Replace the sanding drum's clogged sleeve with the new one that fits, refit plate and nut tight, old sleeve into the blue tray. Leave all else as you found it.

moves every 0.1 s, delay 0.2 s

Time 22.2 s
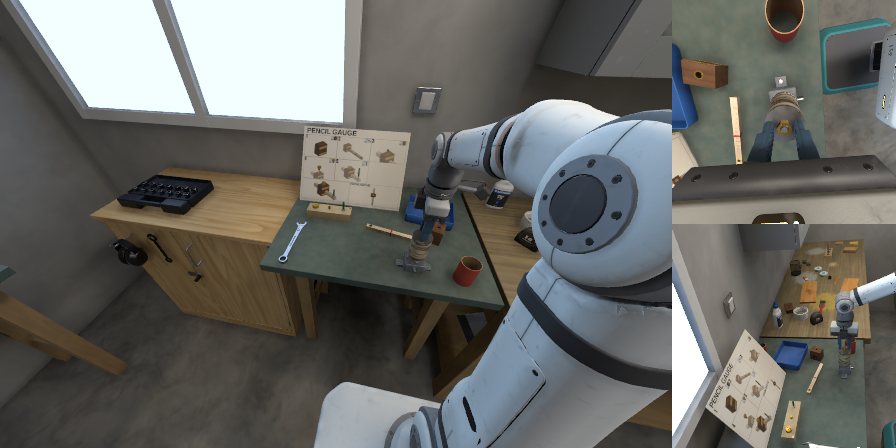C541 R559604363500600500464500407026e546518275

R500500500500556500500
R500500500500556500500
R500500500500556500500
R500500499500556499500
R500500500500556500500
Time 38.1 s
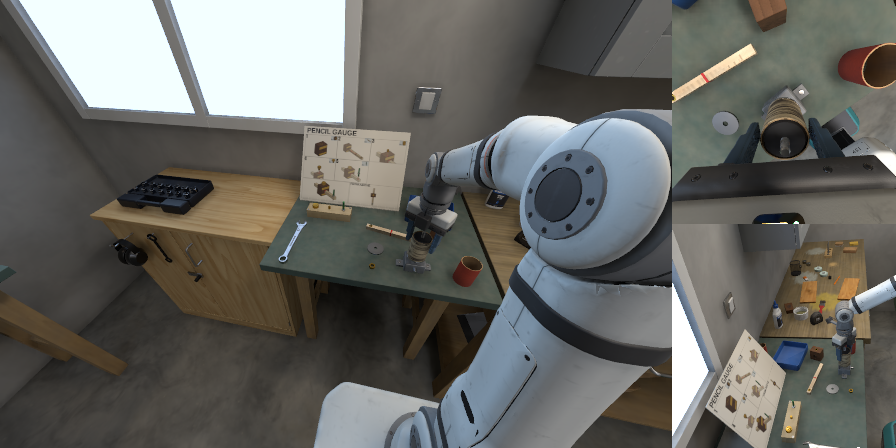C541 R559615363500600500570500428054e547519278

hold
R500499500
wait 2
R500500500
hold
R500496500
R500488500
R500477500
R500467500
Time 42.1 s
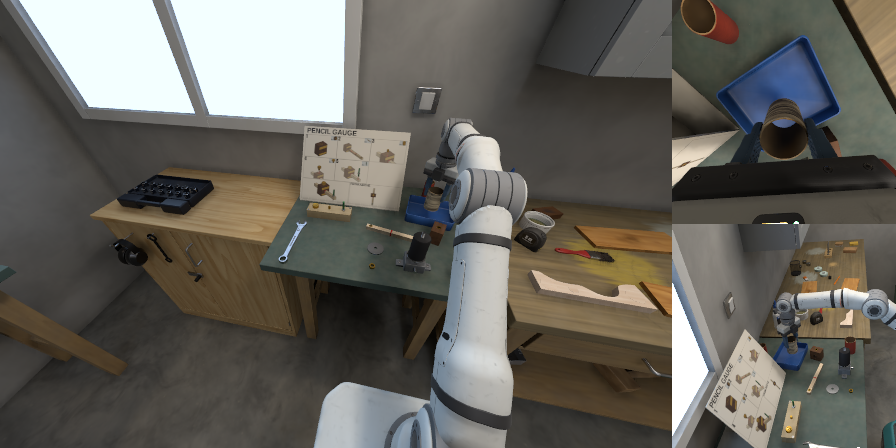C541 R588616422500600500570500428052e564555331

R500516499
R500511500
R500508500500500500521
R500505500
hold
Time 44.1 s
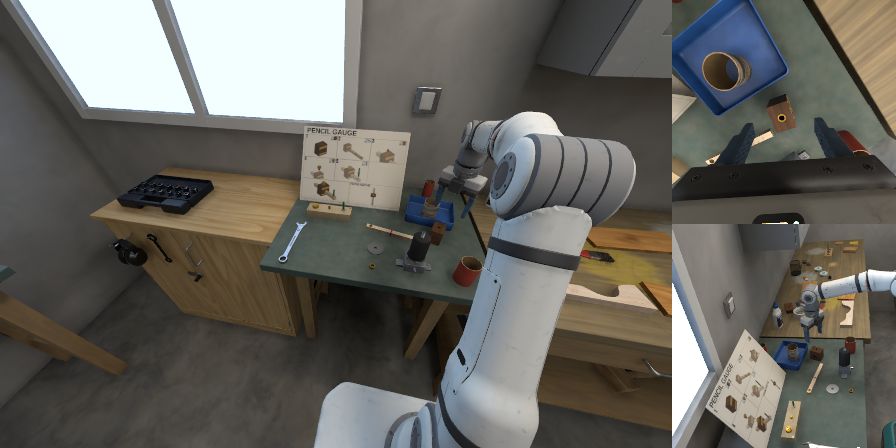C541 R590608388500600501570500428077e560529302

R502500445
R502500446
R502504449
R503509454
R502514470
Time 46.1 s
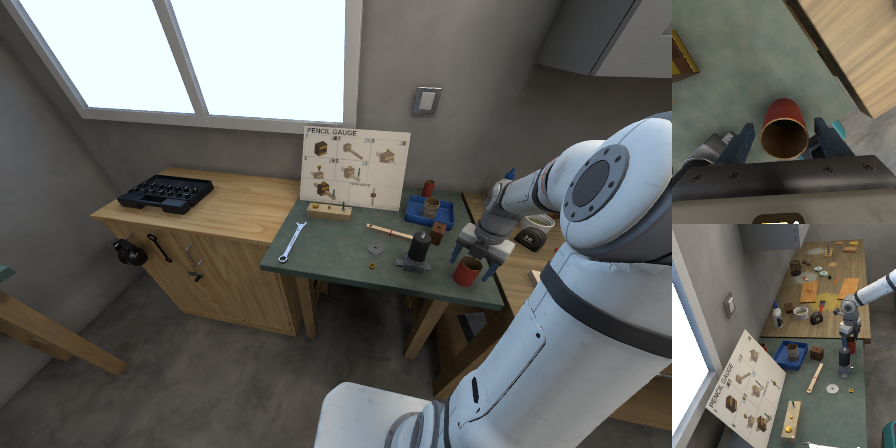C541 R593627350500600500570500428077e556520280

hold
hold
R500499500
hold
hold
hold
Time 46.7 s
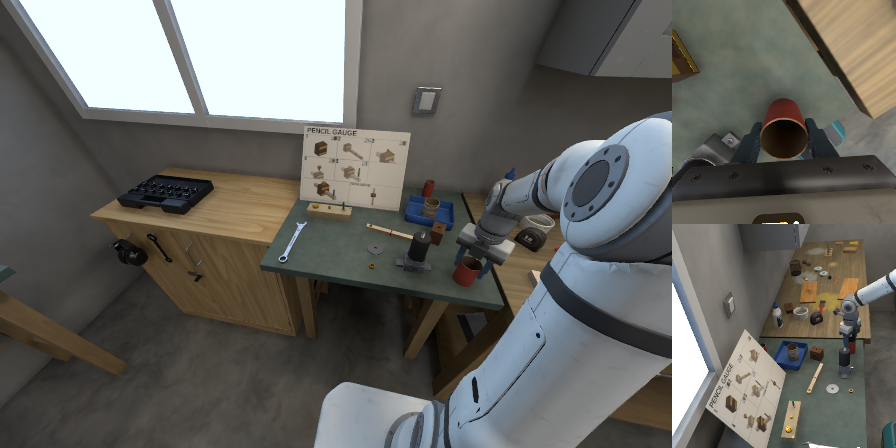C541 R593627350500600500570500428053e556520280

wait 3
R500492500
R500483500
R500469500
R500457500
R500450500
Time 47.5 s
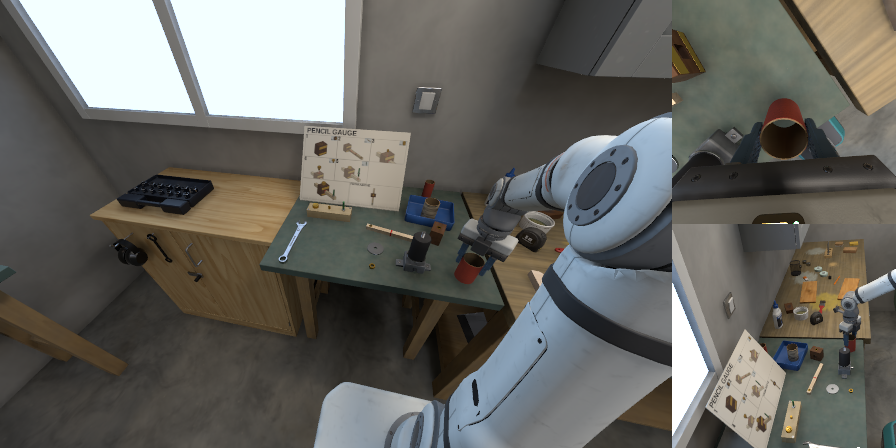C541 R593620350500600500570500428053e554519276

R498448501
R491450504
R482454507
R470465511
R461476515
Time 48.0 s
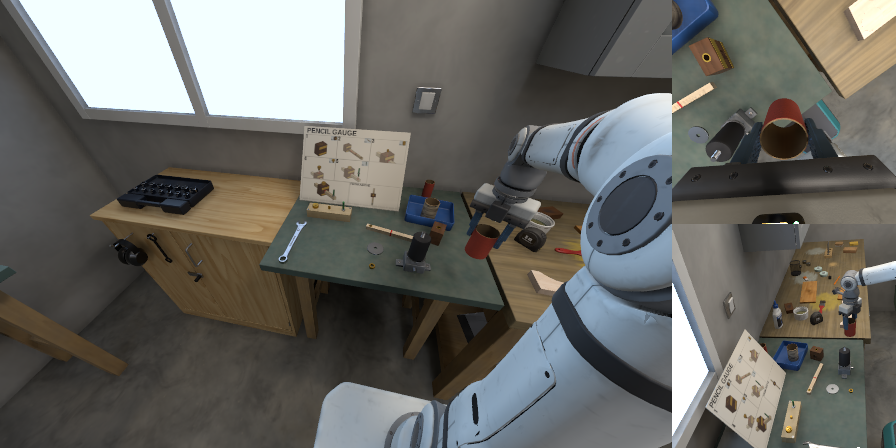C541 R589593352500600500570500428053e550517269

R454487518
R452495518
R455504517
R461511515
R477516509
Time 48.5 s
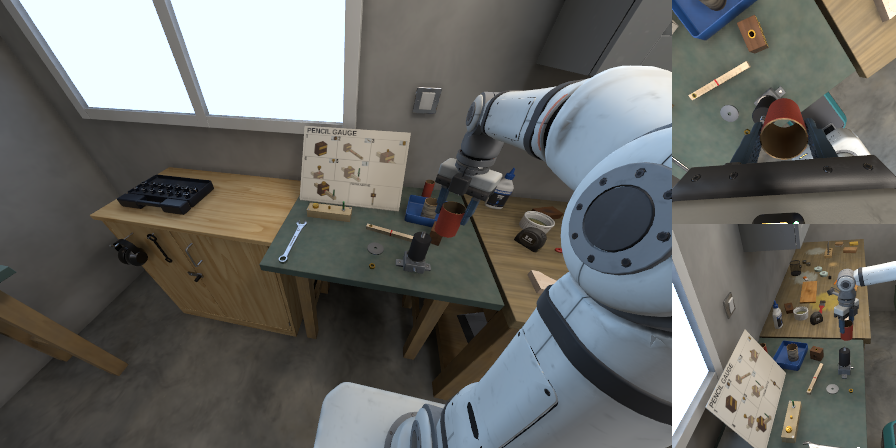C541 R565587360500600500570499428053e546517270

R492516503
R499510500
hold
hold
hold
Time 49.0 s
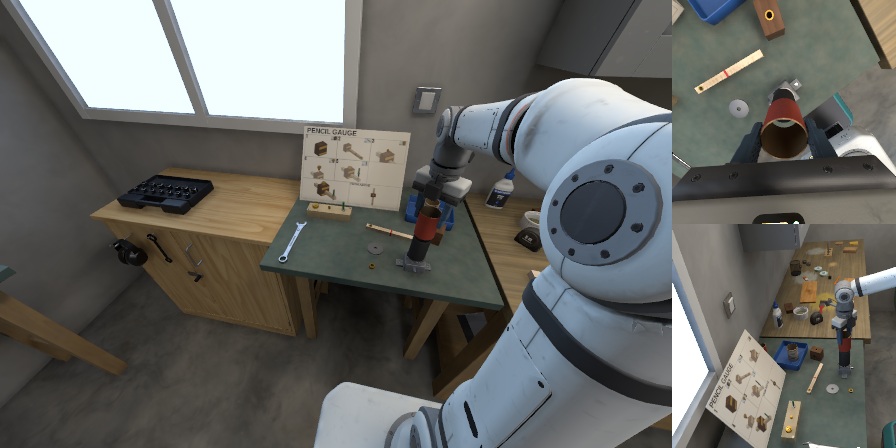C541 R559593363500600500570500428053e546517272

R501504500
R500509500
R500512500
R500513499
R500516499
R500519500
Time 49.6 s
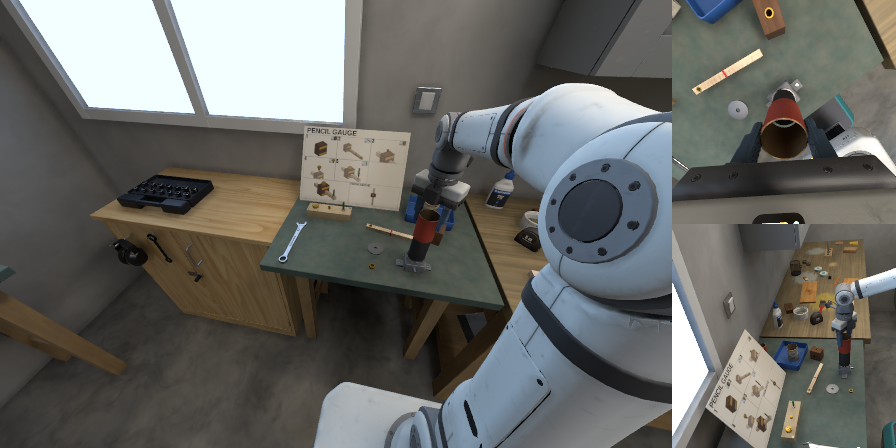C541 R559597363500600500570500428053e546517273

R500523500
R500525500
R500525500
R500523500
R500517500
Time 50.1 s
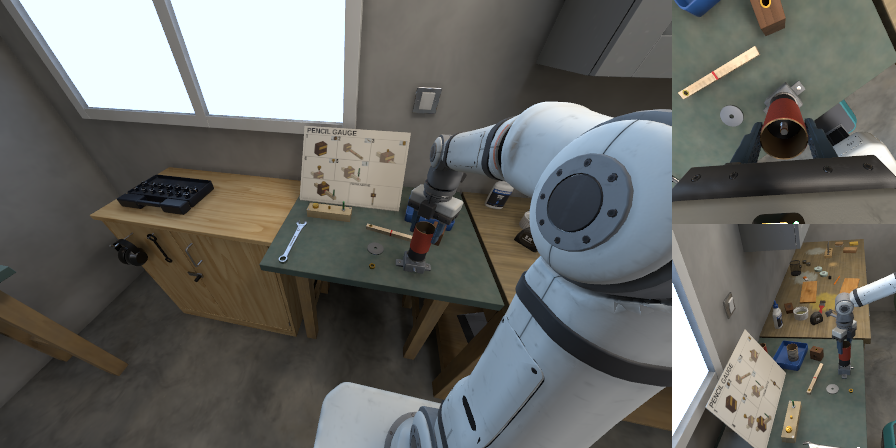C541 R559607363500600500570500428053e546518275

R500510499
R500505500
hold
hold
R500502500500500500519
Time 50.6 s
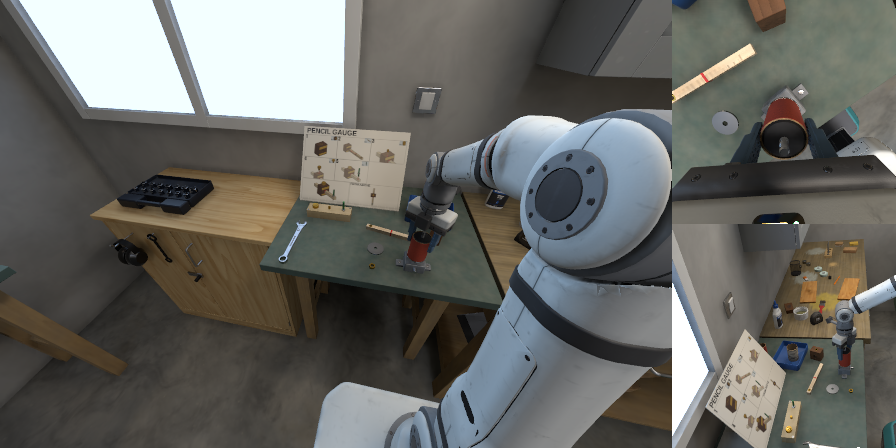C541 R559615363500600500570500428053e547519278

hold
hold
hold
hold
hold
R500495500
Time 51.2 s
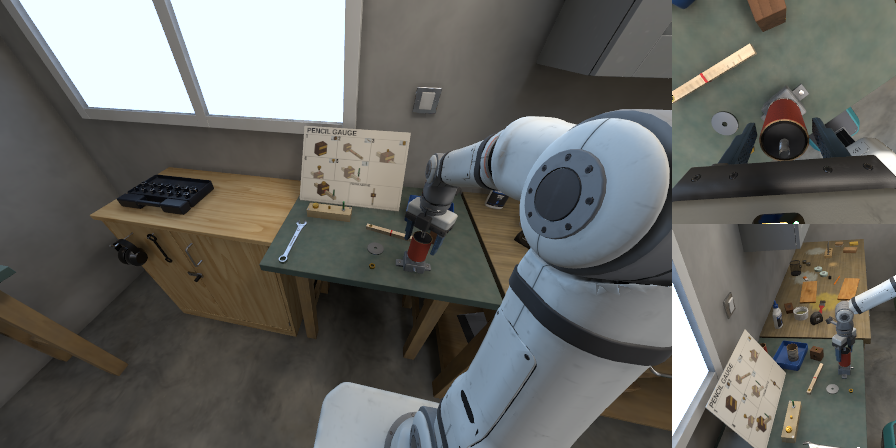C541 R559615363500600500570500428072e547519278

R500488500
R500477500
R500463500
R492460505
R478469514
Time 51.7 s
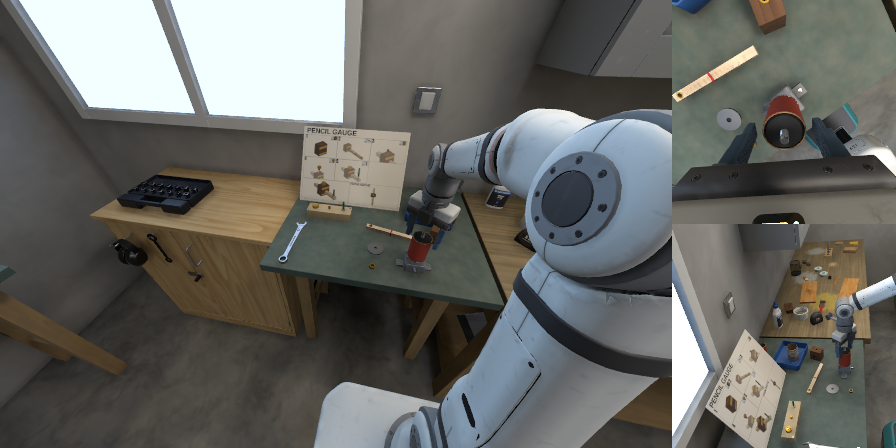C541 R559608363500600500570500428072e546518276

R466485522
R460498527
R460509527
R462520525
R469532520
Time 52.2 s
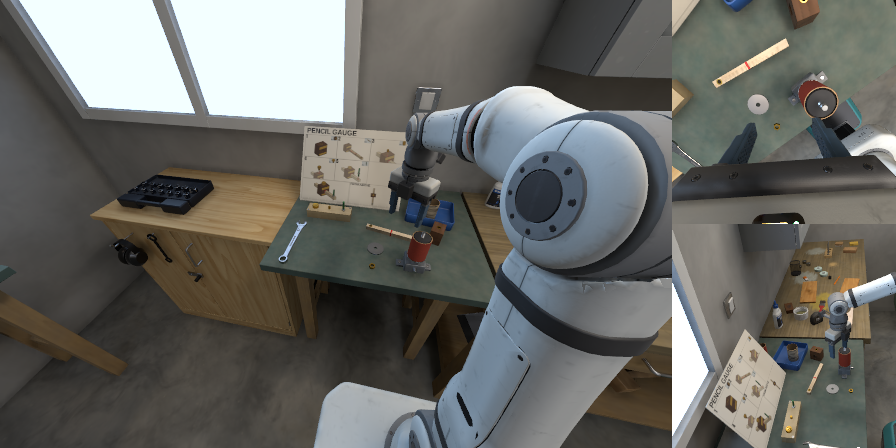C541 R542599374500600500570500428072e543520283

R479542513
R489548507
R497549503
R500541500
R500528499
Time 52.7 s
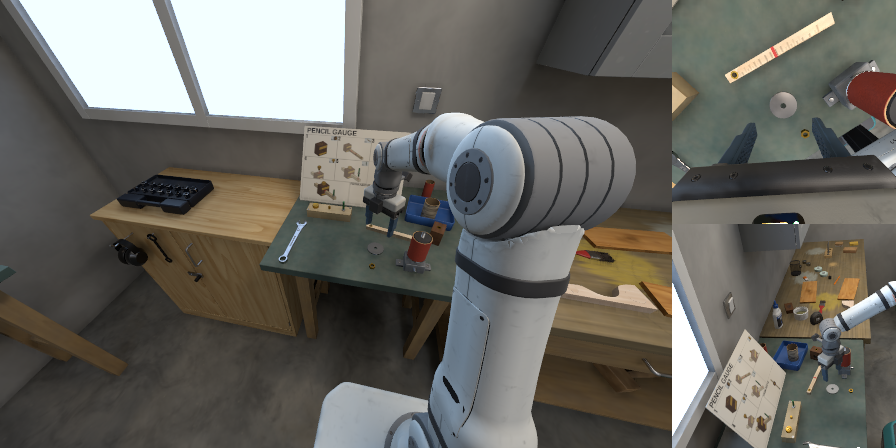C541 R532621380500600500570500428072e540524295

R500516499
hold
hold
hold
hold
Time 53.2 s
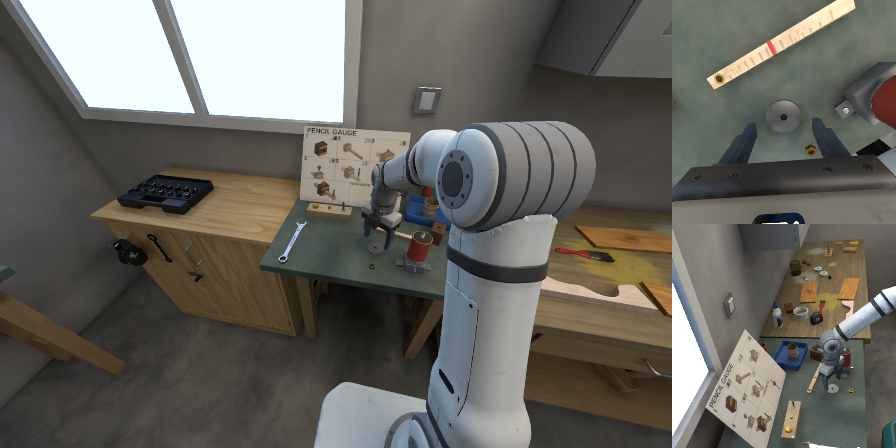C541 R532629380500600500570500428072e539526298

R500504500
R500509500
R500516500
R500519501
R500516500
R500510500
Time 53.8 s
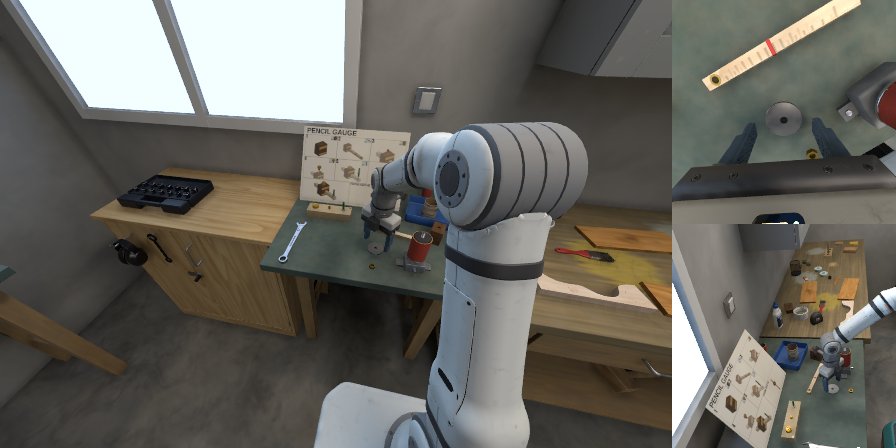C541 R532634380500600500570500428072e539527301

hold
R500501500
R500500500500500500460
R500500500500500500460
R500500500500500500460
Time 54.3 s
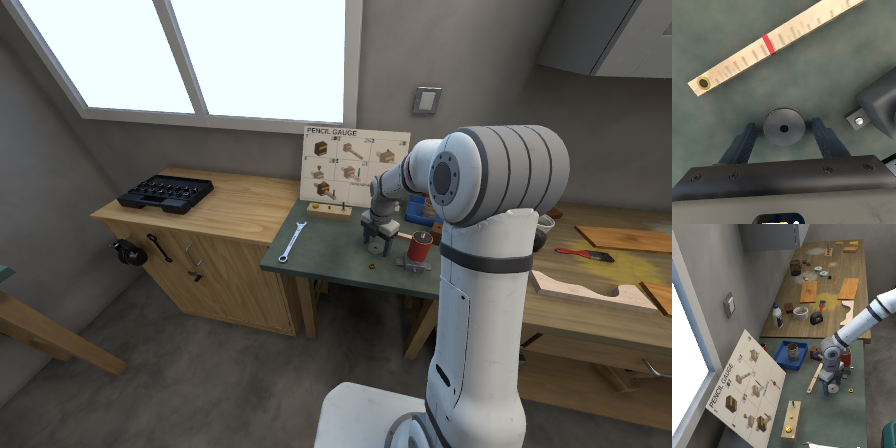C541 R532638380500600500570500428072e539528302

R500499500500500500460
R500499500500500500460
R500500500500500500490
R500500500500500500490
R500500500500500500490
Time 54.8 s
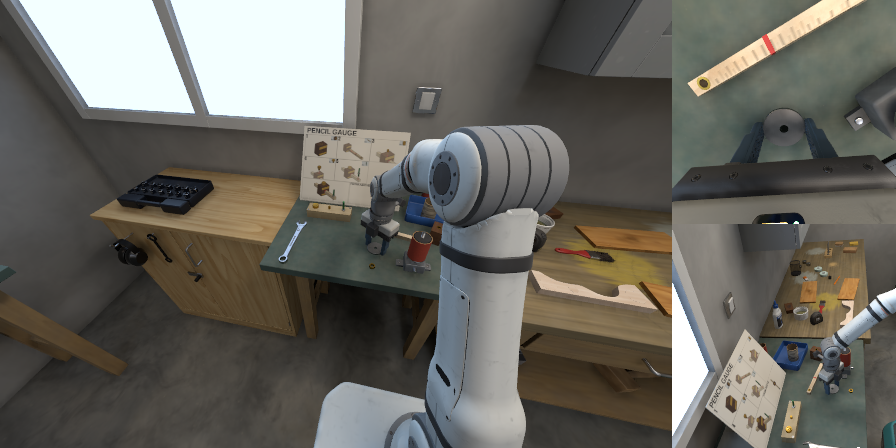C541 R532638380500600500570500428053e539528303

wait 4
R500491500
R500480500
R500465499
R500454500
R501447499
R504446497
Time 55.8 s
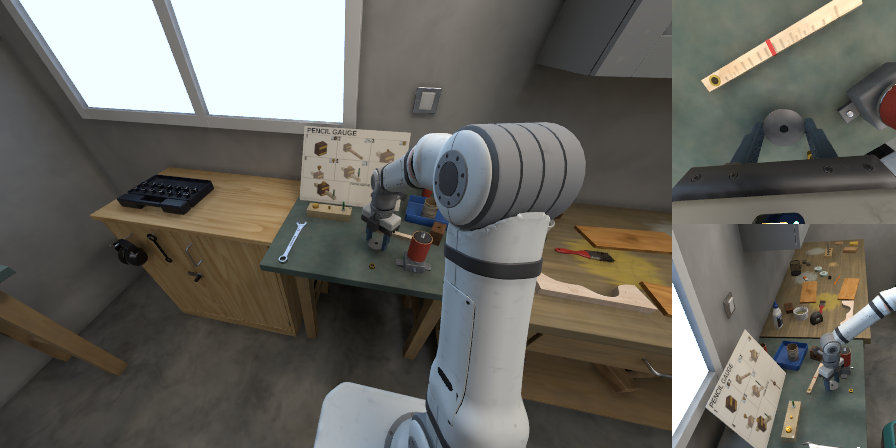C541 R532627380500600500570500428053e540525296

R514450491
R524456484
R535468477
R541480473
R543489471
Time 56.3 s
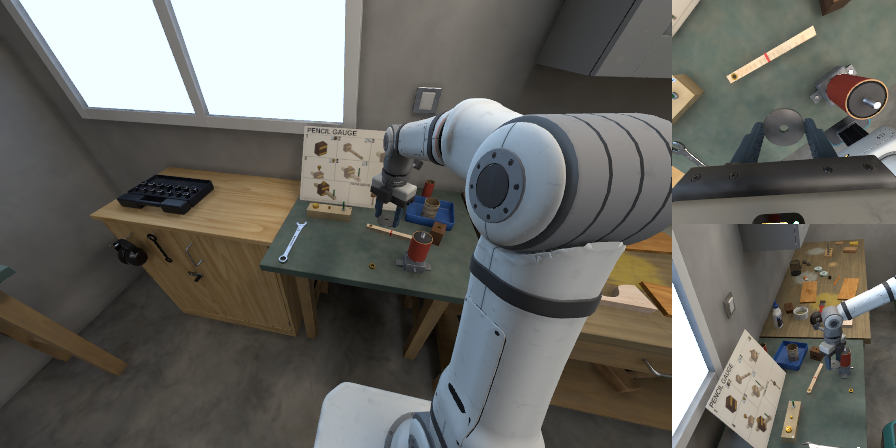C541 R539601375499600500570501428053e543520283

R541495473
R528504481
R514512491
R504511498
hold
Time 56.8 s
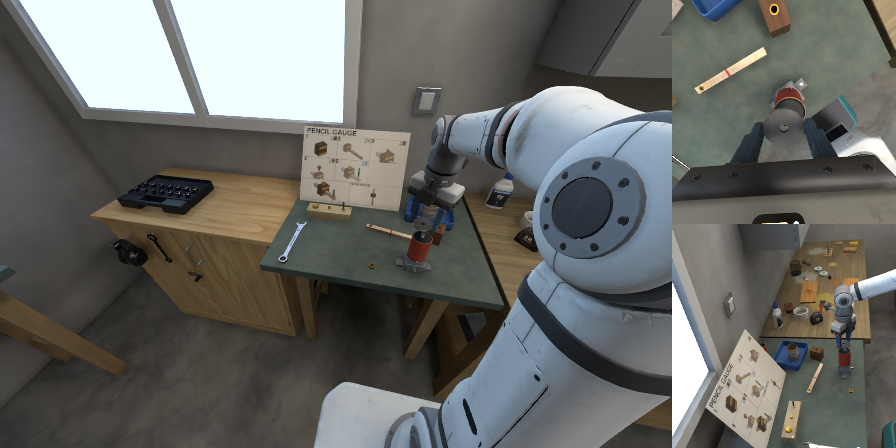C541 R558597363499600500570501428053e546517273

hold
hold
R500504500
R501508500
R501510501
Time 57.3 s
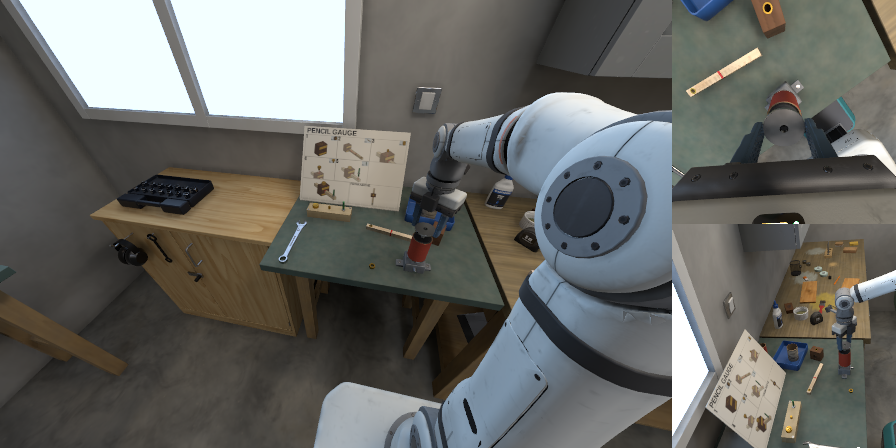C541 R559600363500600500570500428053e546518273

R500511500
R500511500
R500509500
R500505500
hold
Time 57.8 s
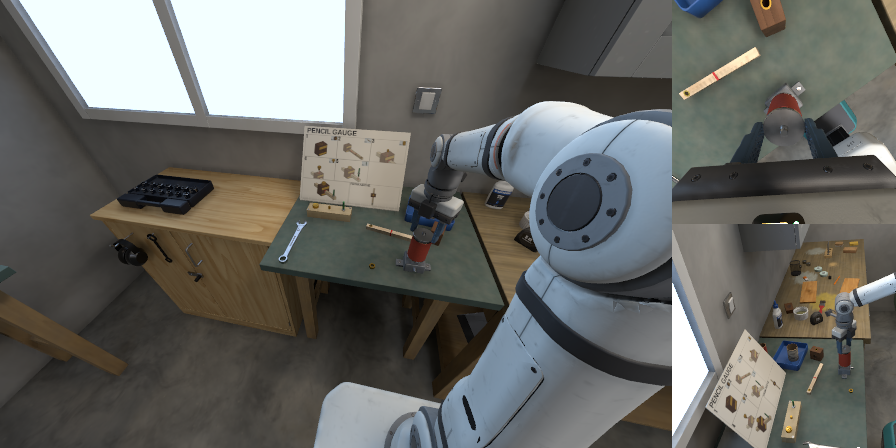C541 R559606363500600500570500428053e546518275

hold
R500500500500500500515
hold
hold
hold
hold
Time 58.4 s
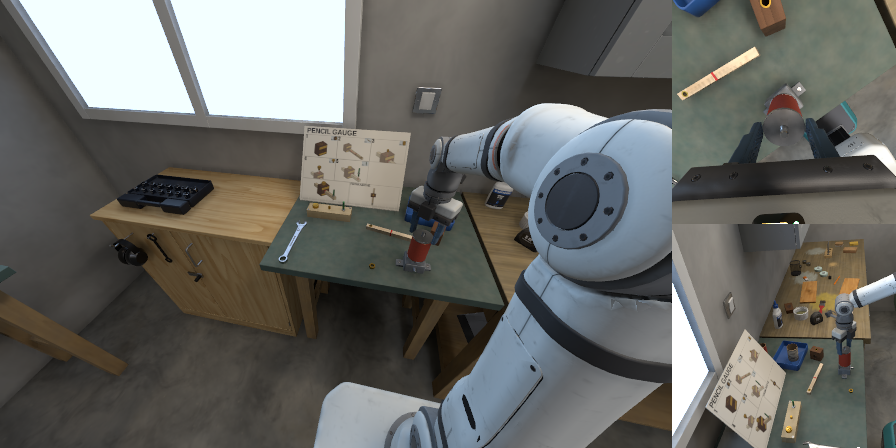C541 R559607363500600500570500428060e546518275

hold
R500496500
R500489500
R496477499
R490465499
R478466499500500500469
